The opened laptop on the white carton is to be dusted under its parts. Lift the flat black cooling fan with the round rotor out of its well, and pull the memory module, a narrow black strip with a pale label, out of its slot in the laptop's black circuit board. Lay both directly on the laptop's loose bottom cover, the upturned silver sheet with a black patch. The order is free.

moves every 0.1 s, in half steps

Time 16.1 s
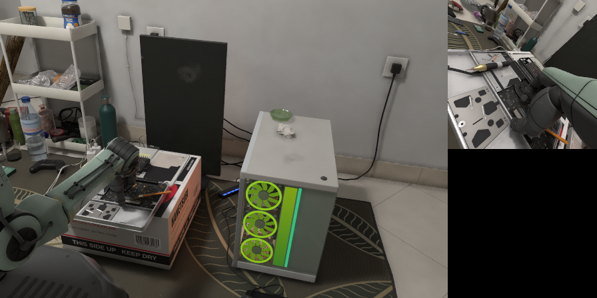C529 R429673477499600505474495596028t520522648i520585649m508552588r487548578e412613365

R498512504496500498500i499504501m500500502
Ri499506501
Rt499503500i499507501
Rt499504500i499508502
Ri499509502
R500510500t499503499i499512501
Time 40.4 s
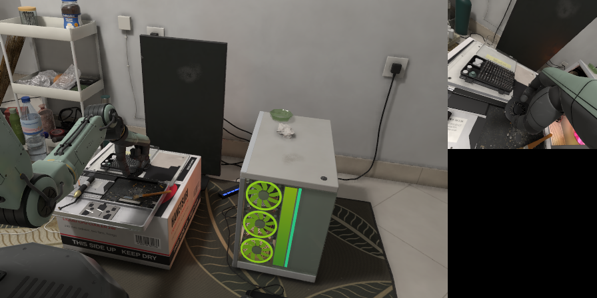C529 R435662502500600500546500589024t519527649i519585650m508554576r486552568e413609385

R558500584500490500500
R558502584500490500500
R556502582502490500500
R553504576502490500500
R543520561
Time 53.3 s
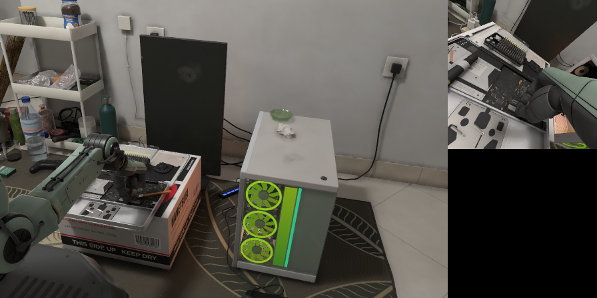C529 R435673474499600496532504595000t519549649i523562650m508553579r486549571e410614363

Rm500500497r500501497
R500508496m500501497r500501497
R500506496r500501498
R500502498r500501499
R498500498
R498498498
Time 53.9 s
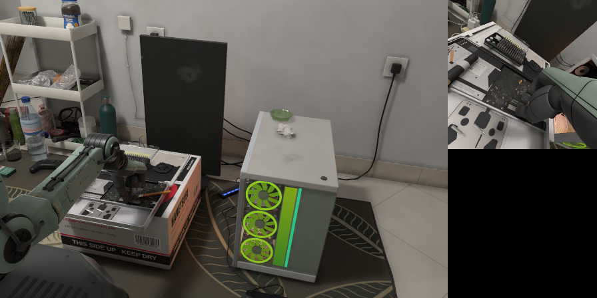C529 R435673474499600496532504595000t519549649i523562650m508554576r486551568e410614363

R500494498
R500490500
R500486502
R500486500
R500492498
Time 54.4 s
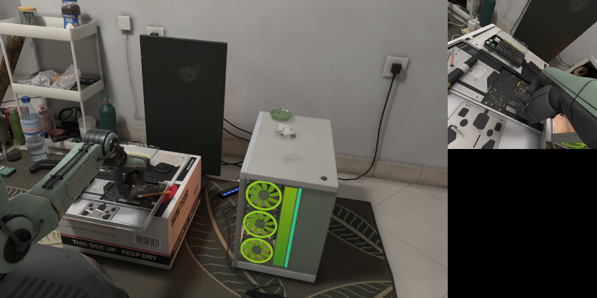C529 R434670474499600496532504595000t518550648i523562650m508554576r486551568e410614363

R500496500
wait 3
Rt504529486i505473486m500501499r500501499
Rt504524489i505477489m500501498r500501498
R498504496504500500500t503517492i503485493m500500501r500499501
R497506492508502497500t502503497i502498498m500497509r500498506
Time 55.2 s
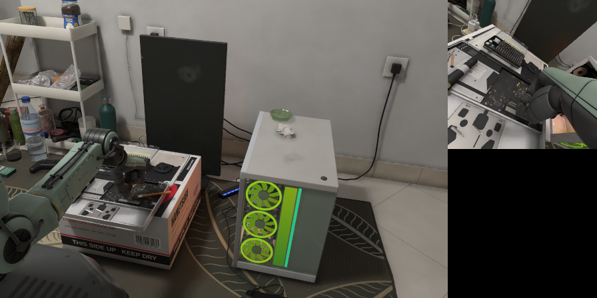C529 R434669474499600497532503595000t518550648i523562650m508554575r486552567e410614362

R497510494t501493500i500508501m500499509r500497511
R500510498t499491500i498509501m500498510r500499508
R500510500t500493501m500500507r500499506
R500510500t500497501i499502501m500500505r500499504
R500510500t501500500
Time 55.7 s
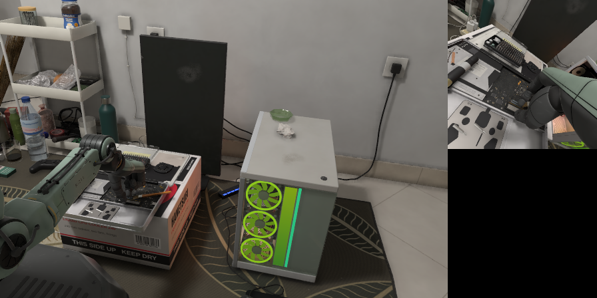C529 R434671473500600499532501595002t519541648i522571651m508552589r486548579e410614360

Rt500502500i500498500
R500504500t500502500
R500504500
hold
Rt500501500i500499499
hold
Ri499499500
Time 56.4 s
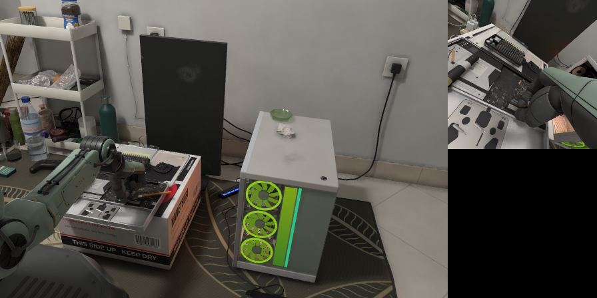C529 R434672473500600499533501595000t519544648i522569651m508552589r486548580e410614360

Ri499499500
Rt500502500i500497499
Rt501510497i502490496m500500498r500501497
Rt500501500i500500501m500501500r500501500
Rt501503499i501497499m500500499r500500499
Rt500499500i500499500m500500496r500500497
R500504502t500498501i499503500m500500501r500500501
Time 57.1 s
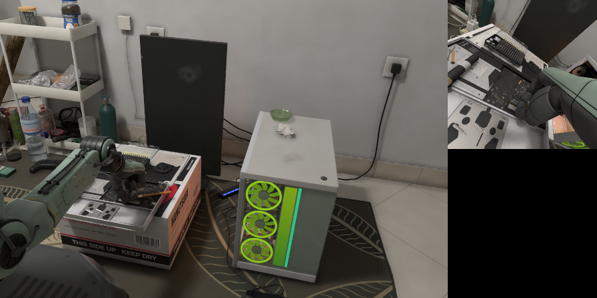C529 R434672473500600499533501595000t520547647i523564649m508552587r486549578e410614360

hold
hold
hold
R500504498
R500506498
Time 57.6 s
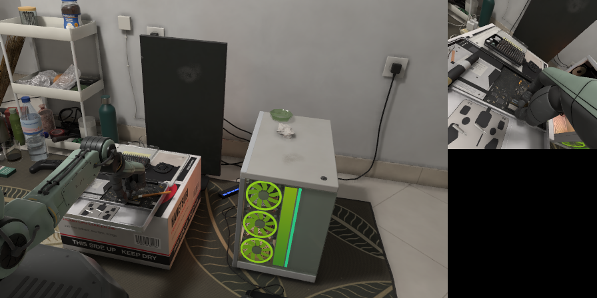C529 R434672473500600499532501595000t519545649i522568650m508553590r486549580e410614360

R500508500
R500508500
R500510498t500501500
R500512496500500500500t501507498i501496499m500500498r500500498
R500512496t501512496i501491497m500500496r500500496
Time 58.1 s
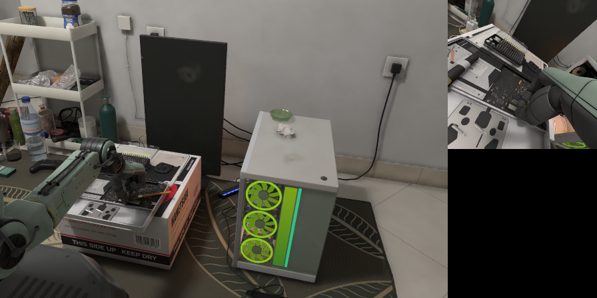C529 R434673474500600500533500595000t520549648i522566649m508553588r486549579e410614360

R500514496t501513496i502489496
Rt501510497m500500496r500500496
Ri502491497m500500496r500500497
Rt501508497i501492497m500500496r500500497
Rt501506498i501494498m500500496r500501497
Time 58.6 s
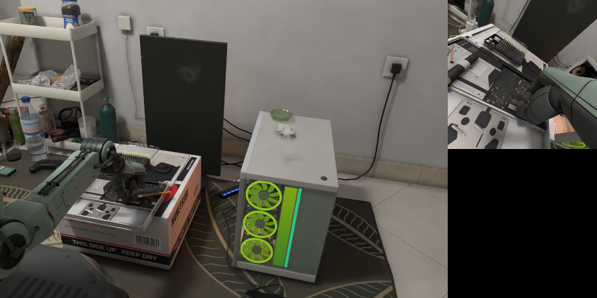C529 R434673474500600500533500595000t520549648i522565649m508553582r486549573e410614360

Rt501508497i501493497m500500496r500501497
Rt502518493i503483493r500501497
Rt503528487i505473487m500501498r500501498
Rm500501498r500501498
Ri505473486r500501498
Rm500500498
Rt503529486
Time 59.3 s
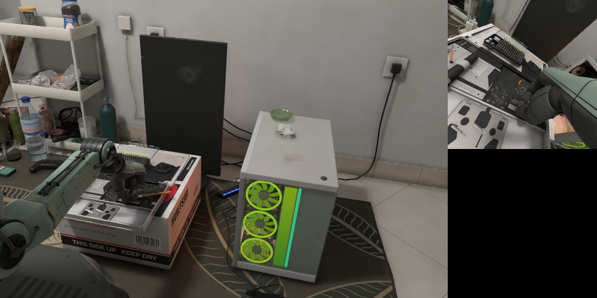C529 R434673474500600500533500594000t520549648i523564649m508554576r486551568e410614360

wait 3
R498510496
R498508498
R498504498
R498502500
R498498500
R498496500
R498492502
R498486502
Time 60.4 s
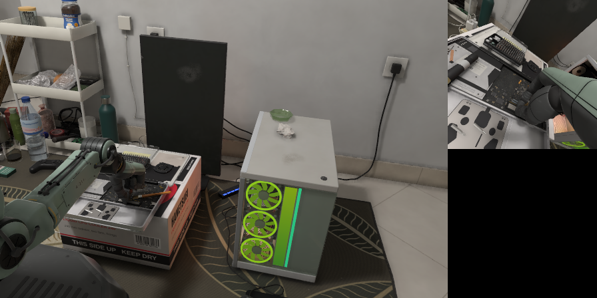C529 R434673473500600499533501594000t521549648i523564649m508554576r486551568e410614360

R500482502
R500486500
R500496500
R500500500
hold
hold
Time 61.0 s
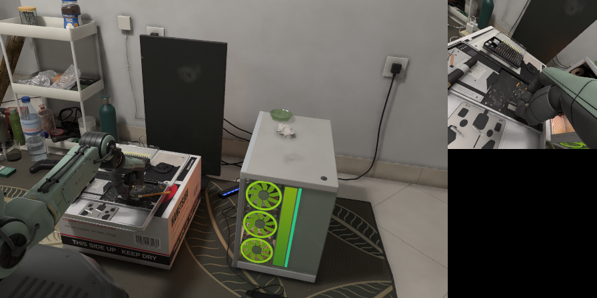C529 R434669474500600499533501595000t520549648i523564649m508554576r486551568e410614360

R500486502
R503470508
R512466531
R523472556
R531486575
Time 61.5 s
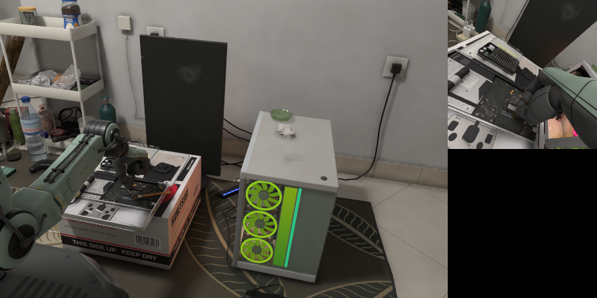C529 R437662480500600499533501595000t520549648i523564649m508554576r486551568e411613367

R534496583500498500500
R534500587
R536502586
R536506586
R534514583
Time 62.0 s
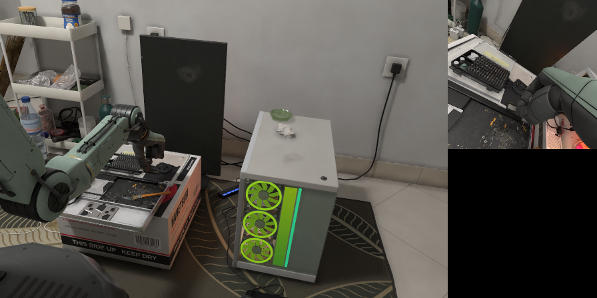C529 R446662504500600499532501595000t520549648i523564649m508554576r486551568e419607391

R523536562
R514556539
R506556517
R502544504
R500530498
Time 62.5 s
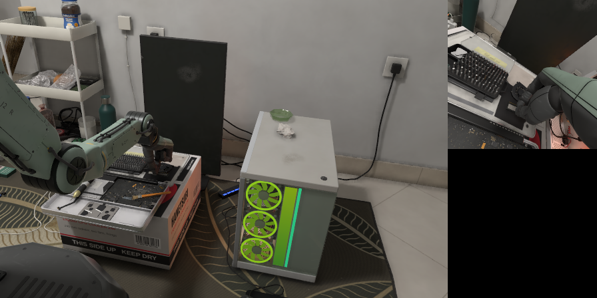C529 R450673513500600499532501595000t520549648i523564649m508554576r486551568e422601402

R500520498
R498512500
R500510500
R500506500
R500506500
